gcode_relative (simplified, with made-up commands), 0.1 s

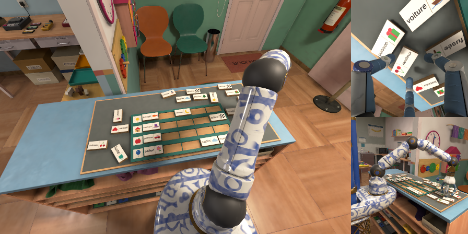R 464 -369 60, -1 1 -100, 92 38 0, 67, tips 0 -41 147, 36 21 147, -35 21 147. Base. Camera 14 137 663, 61 -11 -79, -18 -98 0

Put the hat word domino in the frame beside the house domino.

G91 G1 X2.1 Y-3.3 Z-2.2 A0.2 B0.0 C0.3 S66.9
